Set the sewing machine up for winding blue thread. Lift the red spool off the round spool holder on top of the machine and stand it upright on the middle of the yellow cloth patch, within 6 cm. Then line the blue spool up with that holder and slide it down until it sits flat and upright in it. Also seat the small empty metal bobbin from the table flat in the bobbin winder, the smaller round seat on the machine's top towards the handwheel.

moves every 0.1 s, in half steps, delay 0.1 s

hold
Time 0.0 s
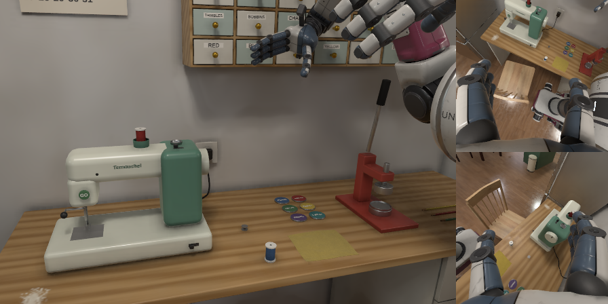C518 R533514487441553438420474554126t500425645i523574647m500574647r477574647e576451450 L545497350461568562580492559126t500576645i523426647m500426647r477426647e624479262

Ri500503499r500503499
Ri500511495r500511495
Ri500517491r500517491
Ri500520489r500520489
hold
Ri500513491r500513491
Ri500507494r500507494
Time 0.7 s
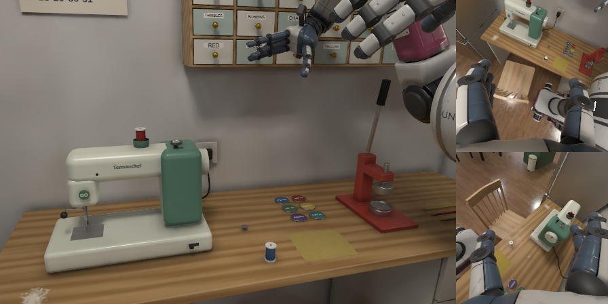C518 R533514487441553438420474554126t500425645i523595636m500574647r477595636e576451450 L545497350461568562580492559126t500576645i523426647m500426647r477426647e624479262

hold
Rt500501500i500504496m500499500r500504496
R496500491t500509500m500491500
R490500475t500512500m500488500
R477500457t500511500m500489500
R465500441t500509499m500490499
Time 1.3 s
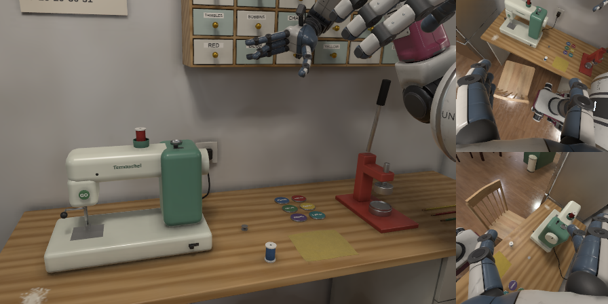C518 R532515484441553438420474554117t500431646i523599633m500566647r477599633e575451448 L546496350461568562580492559126t500576645i523426647m500426647r477426647e624479262

R453500435t500508499m500489499
R447500437t500507500m500489500
R449500450t500506500m500488500
R459500463t500507500m500487495
R472500478t500508500m500488493
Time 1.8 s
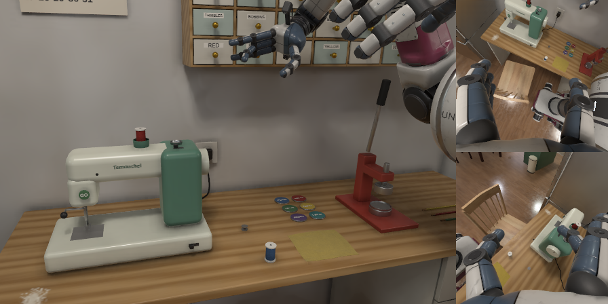C518 R521515469442553438420474553090t500442645i523599633m500550647r477599633e572454434 L545497350461568562580492559126t500576645i523426647m500426647r477426647e624479262

Rt500509500m500487486
Rt500509499m500494492
Rt500509496m500496493
R500500500t500509493m500498496
Rt500509490m500498496
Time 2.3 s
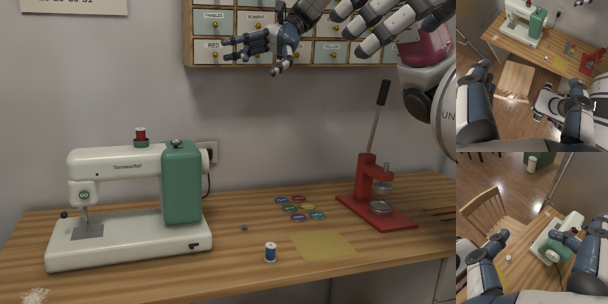C518 R517515467442553438420474553063t500453644i523599633m500534634r477599633e571455431 L546496350461568562580492559126t500576645i523426647m500426647r477426647e624479262

Rt500509489
Rt500504493
R497500500t500502495
R496502501t500501496
Rt500502498m500499500
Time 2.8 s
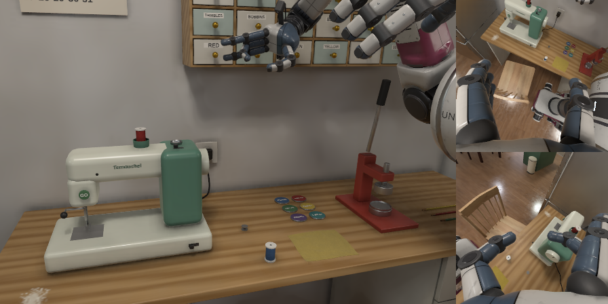C518 R517514466441553438420474554049t500465632i523599633m500532631r477599633e571455431 L546497350461568562580492559126t500576645i523426647m500426647r477426647e624479262

Rt500501503i500503497m500495499r500503497
Rt500500501i500504496m500499500r500504496
Rm500501500
Rt500501497i500504496r500504496
R496500498t500501498
R491504494498498504500
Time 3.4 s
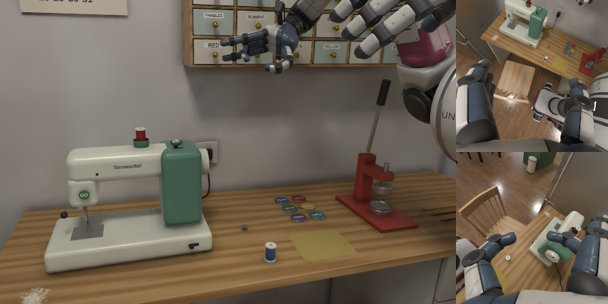C518 R516515467441553438420474554047t500466630i523598633m500531630r477598633e571455431 L545497350461568562580492559126t500576645i523426647m500426647r477426647e624479262

R482508488496494505500
R470512482495492506500r500506494
R461516476493492510500i500504496
R453518469490492514500
R447520464487490517500r500504496
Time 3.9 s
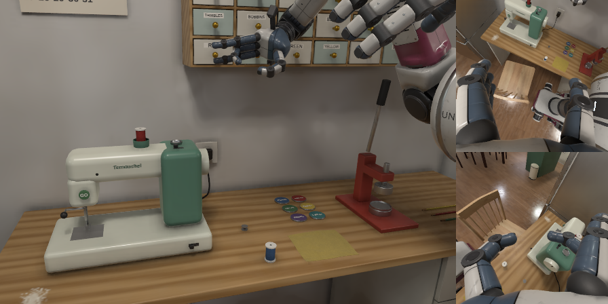C518 R510517463442547434419471550047t500467629i523598633m500531630r477599633e568456433 L545497350461568562580492559126t500576645i523426647m500426647r477426647e624479262

R440522457484490519500
R435522451479490522500i500504496e471516531
R432520443477492526500e471518535
R431518438474494529500e468524535
R429514435469498529500r500504496e466528534
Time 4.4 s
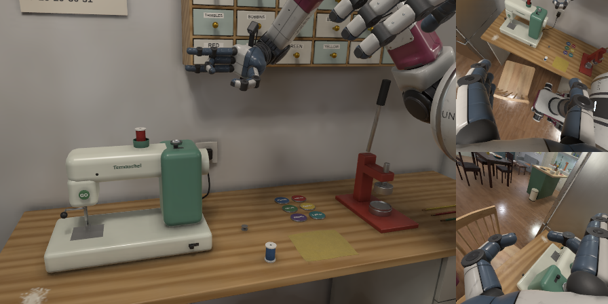C518 R494522451442525422420464548047t500467629i523597634m500532630r477598633e561461440 L545496350461568562580492559126t500576645i523426647m500426647r477426647e624479262

R429508435465504530500i500504497e462532537
R430500437461508531500e464534538
R431492441458514530500r500504496e465538540
R431484448454520528500i500504496e466540542
R433478462450528526500e467542543
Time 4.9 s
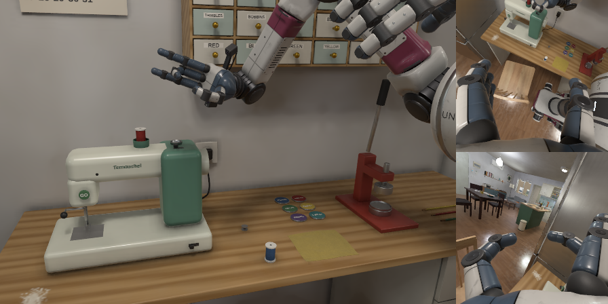C518 R475522434438484423432461563047t500467629i523599632m500532630r477598633e551469450 L546497350461568562580492559126t500576645i523426647m500426647r477426647e624479262

R436472477447534523500i500504497r500504496e469544547
R439468494447540518500r500506494e473546544
R442468512448548513500e477546546
R447478528457562509500i500501499e478548545
R451488545468574501500r500504496e481548543
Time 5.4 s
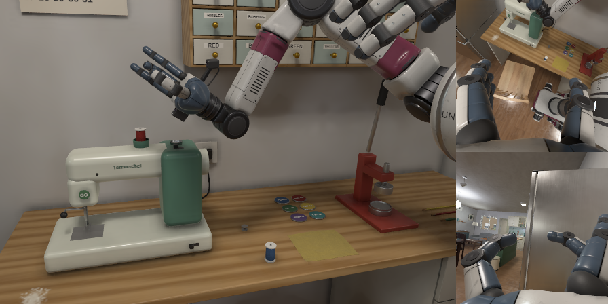C518 R458514430427443463464487592047t500467629i523602629m500532630r477599633e544481461 L545497350461568562580492559126t500576645i523426647m500426647r477426647e624479262

R459502556476580487500e484548539
R466516566479580474500r500504496e489546543
R474526570480576462500r500504496e493544545
R482536572481568450500r500504496e497544547
R491542570480558441500e500540544
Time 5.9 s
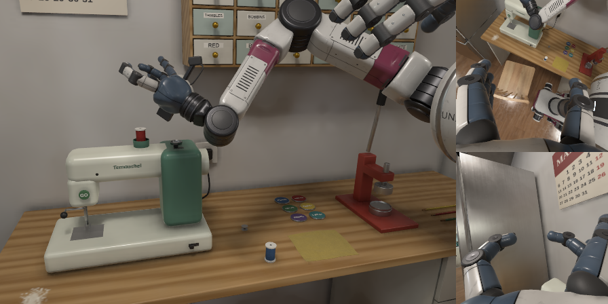C518 R448516447418453532532507594047t500467629i523602629m500532630r477599633e540493472 L545496350461568562580492559126t500576645i523426647m500426647r477426647e624479262

R500550562479546434500e504540546
R507550554477534430500r500504496e508534546
R513550545476522429500e507536541
R517544534474512430500e512528541
R521540526472502434500r500504496e512526538
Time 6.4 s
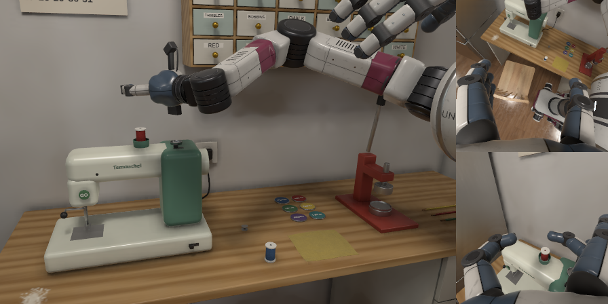C518 R449529463426511567566492574047t500467629i523602629m500532630r477598633e541503484 L546497350461568562580492559126t500576645i523426647m500426647r477426647e624479262

R524528520472492441500e512526538
R525524511472484447500e515528541
R523514508472480454500e516524533
R522506504474478460500r500504496e515518528
R523498501475476469500e517512527
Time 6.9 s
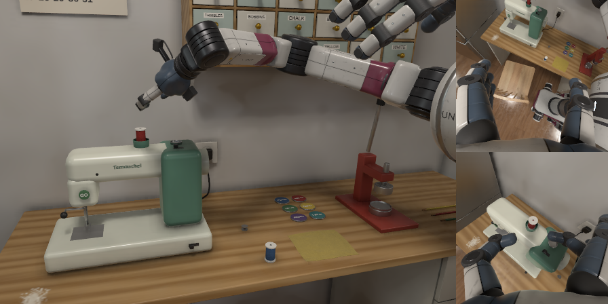C518 R455538468441562552552480583047t500467629i523602629m500532630r477598633e545510494 L545497350461568562580492559126t500576645i523426647m500426647r477426647e624479262

R523492501477476475500e515514524
R520490500480478480500e512516521
R516490498481480484500r500504496e513510518
R513488498485482489500e510506515
R512486499488484494500e508508511
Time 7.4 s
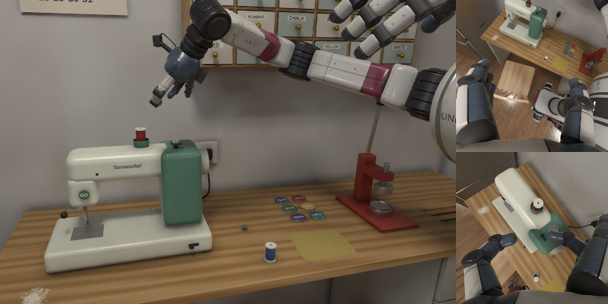C518 R460537467449582526530488595047t500467629i523602629m500532630r477597634e549514500 L545497350461568562580492559126t500576645i523426647m500426647r477426647e624479262

R508492501492490496500e507508510
R503496500495494496500
Rr500504497
R502498499
hold
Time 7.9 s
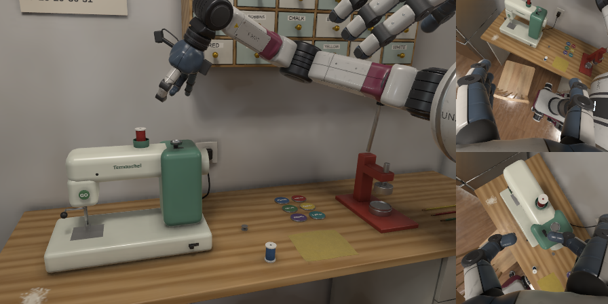C518 R462535467451586516521494598047t500467629i523602629m500532630r477597634e550515502 L545497350461568562580492559126t500576645i523426647m500426647r477426647e624479262

Rr500504496
hold
R493502505500502500500r500504497
R482510513499506498500
R466520524499512498500
R448530537499520498500r500501499
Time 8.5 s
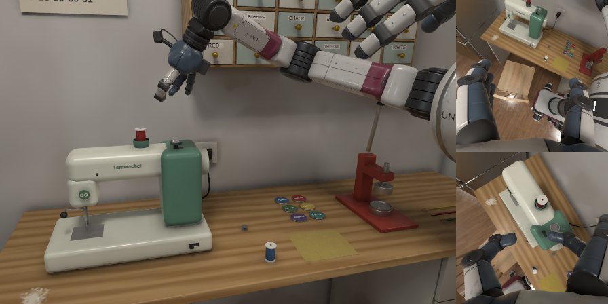C518 R461536468452586517523494597047t500467629i523602629m500532630r477601630e550515501 L546496350461568562580492559126t500576645i523426647m500426647r477426647e624479262

R439536546499526496500
R435540547499528496500
R440540543499526496500
R456536534499518498500
R474528521500512500500
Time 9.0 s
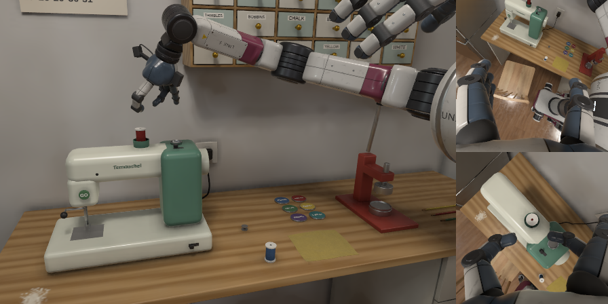C518 R446545479460588525542494590047t500467629i523602629m500532630r477602629e542515491 L545497350461568562580492559126t500576645i523426647m500426647r477426647e624479262

R488514511
hold
hold
hold
R495522503t500501500m500498500
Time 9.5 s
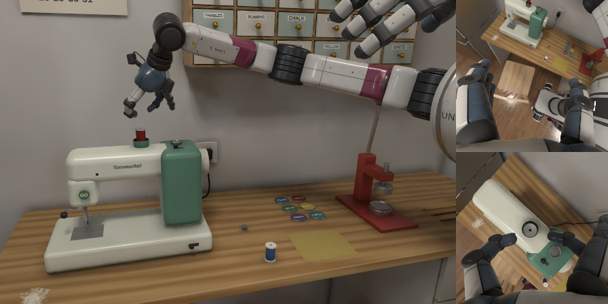C518 R443548482461588527547494588047t500467629i523602629m500532630r477602629e540516487 L546497350461568562580492559126t500576645i523426647m500426647r477426647e624479262

R492542503
R492558503t500505499i500496503m500491497r500496503
R496560501t500500501i500500499m500498500r500500499
R500550500t500506498i500497502m500491498r500497502
R500534500t500501500i500503498m500503502r500503498
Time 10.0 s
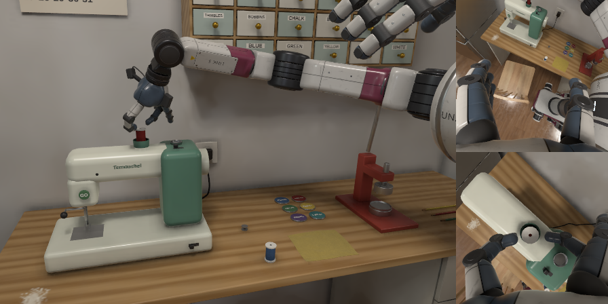C518 R441559482461588527547494588040t500469629i523600631m500526629r477600631e540520488 L545497350461568562580492559126t500576645i523426647m500426647r477426647e624479262

R500518500i500502499r500502499
R500508500t500499501
hold
R500500500t500499500
hold
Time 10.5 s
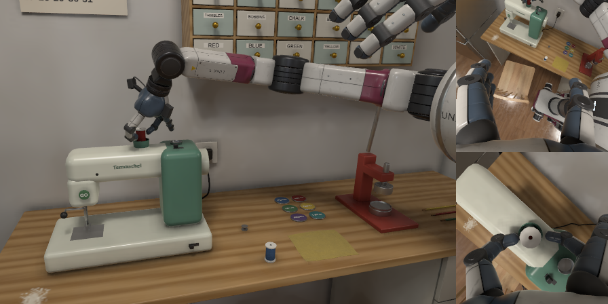C518 R441564482461588527547494588041t500470629i523602629m500529631r477602629e540522489 L546497350461568562580492559126t500576645i523426647m500426647r477426647e624479262

Rt500507500m500495500
Rt500506500
Rm500495500
Rt500503500m500495500
Rt500502500m500495500
Rt500497500m500495500
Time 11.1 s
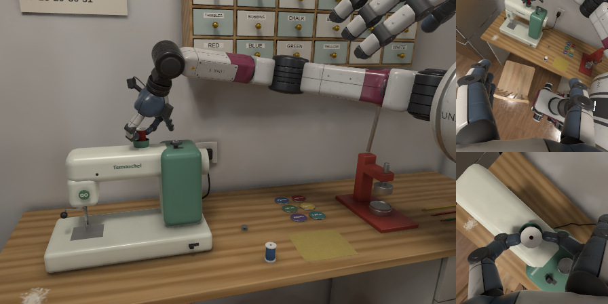C518 R441564482461588527547494588030t500475629i523602629m500523631r477602629e540522489 L545497350461568562580492559126t500576645i523426647m500426647r477426647e624479262

Rm500495500
Rt500499499m500498499
Rt500504498i500499501m500496497r500499501
Rt500507498i500495504m500493496r500495504
Rt500507498i500493505m500492496r500493505
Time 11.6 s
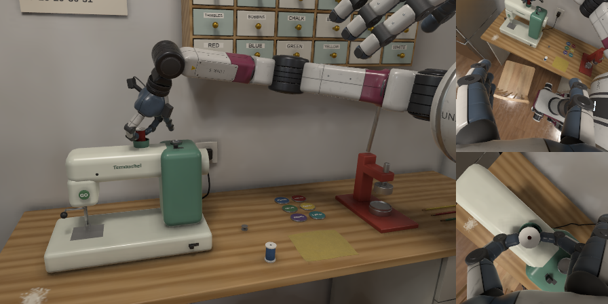C518 R441564482461588527547494588026t500475628i523602630m500518630r477602630e540522489 L545497350461568562580492559126t500576645i523426647m500426647r477426647e624479262

Rt500507498i500494505m500491497r500494505
Ri500494505r500494505
Rt500507498i500493505m500491497r500493505
Rm500490496
R500496500t500507497i500494504r500494504
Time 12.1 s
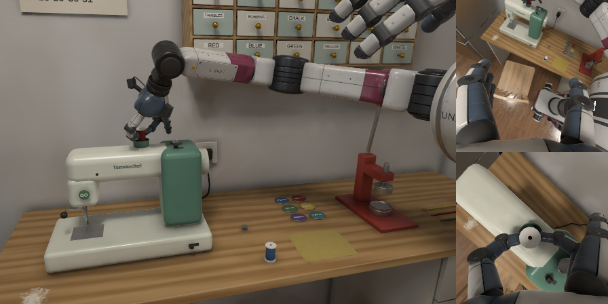C518 R441564482461588527547494588024t500476629i523592638m500518630r477592638e540522489 L545497350461568562580492559126t500576645i523426647m500426647r477426647e624479262

R500482500i500493504r500493504
R503466500
R520458500500502500500e509490513
R541458503500506500500i500496502r500496502e519494530
R571468506500512500500i500496502r500496502
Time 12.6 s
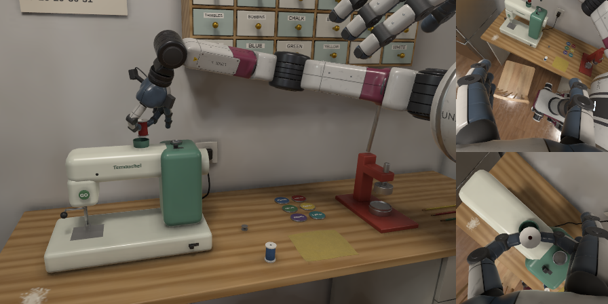C518 R444557482461588527548494588024t500477629i523584642m500518630r477584642e541520490 L545497350461568562580492559126t500576645i523426647m500426647r477426647e624479262

R598482506500518500500
R611492504500520500500
R616500503500522497500i500497501r500497501
R616508501499524496500
R614518497498526497500
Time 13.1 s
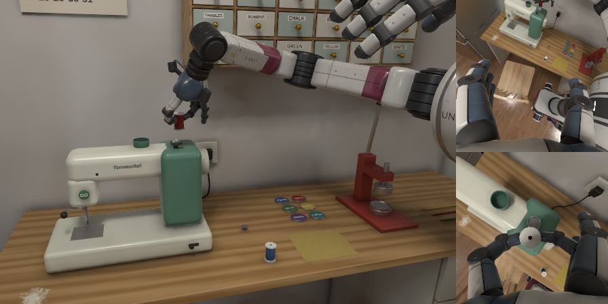C518 R470554483465588534562494578024t500477629i523579645m500518630r477579645e553521506 L546496350461568562580492559126t500576645i523426647m500426647r477426647e624479262

R610532495499528498500
R606544493500530497500
R599558488499530496500
R591568486499530496500
R586578485499530498500
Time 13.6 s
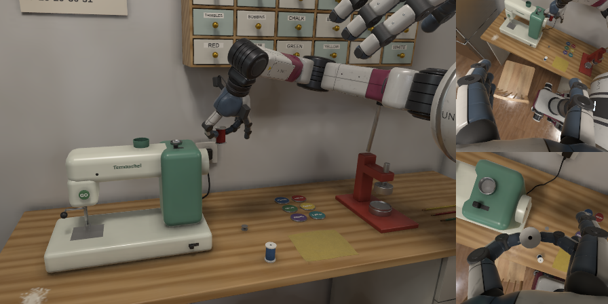C518 R498564481475588541579495561024t500477629i523578645m500518630r477578645e565524516 L545497350461568562580492559126t500576645i523426647m500426647r477426647e624479262

R580584485499532498500
R577588484498532497500
R577588487499532496500e505526504
R575588488500530497500
R576586490499530498500
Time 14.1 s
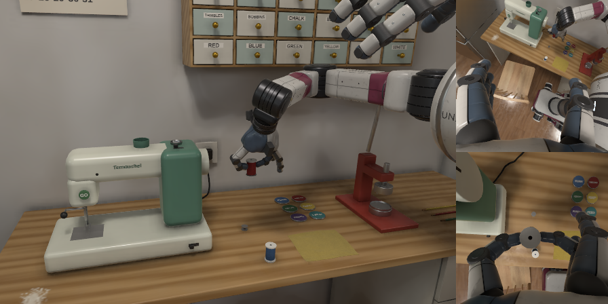C518 R519586477488588546593494536024t500477629i523578645m500518630r477578645e568529518 L545497350461568562580492559126t500576645i523426647m500426647r477426647e624479262

R579582490499530498500
R582580491499528498500
R583578492499526498500
R584576494499526498500
R588574496499526498500
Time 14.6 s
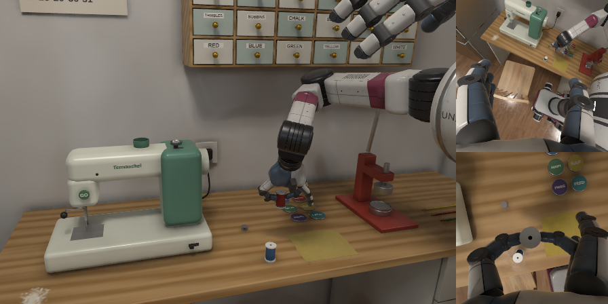C518 R541608475500588548599494512024t500477629i523578645m500518630r477578645e569534518 L545497350461568562580492559126t500576645i523426647m500426647r477426647e624479262

R589572498500524500500
R589568498500522500500
R588562499497520500500
R573552499497514500500
R553540499499510498500e506520501
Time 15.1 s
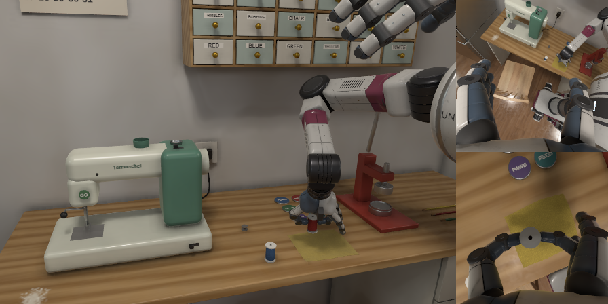C518 R564626474509588547599495491024t500477629i523578645m500518630r477578645e570540518 L545497350461568562580492559126t500576645i523426647m500426647r477426647e624479262

R527522500
hold
hold
hold
hold
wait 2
